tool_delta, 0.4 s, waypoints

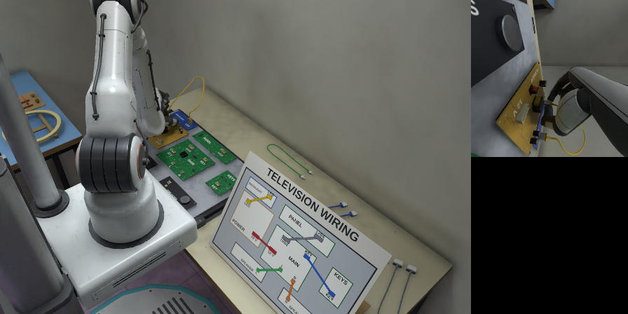R -235 914 1232, 50 62 61, -69 -14 71, 0, tips 25 51 154, 27 82 157, 9 64 89, -14 61 79, -31 59 72. Base. Camera 967, 0 67 74, 100 0 0

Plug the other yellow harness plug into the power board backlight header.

R502499502500500500499t502513494i502486493m500500501r500500499l500500501 B500500500
